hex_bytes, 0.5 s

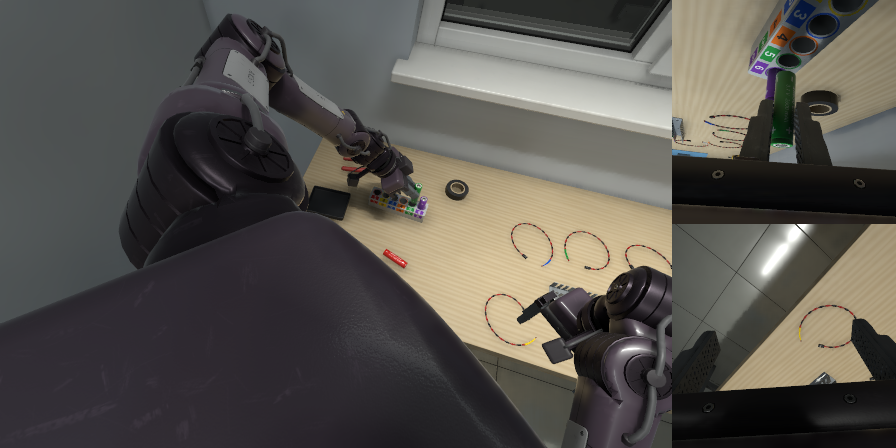R 336 569 126, 0 100 0, -44 0 90, 110. L 196 719 557, 64 77 1, -3 1 100, 17. Camera 813, 0 84 54, 100 0 0

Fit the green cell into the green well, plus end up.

80080080080080080000084981984D800800800FFF
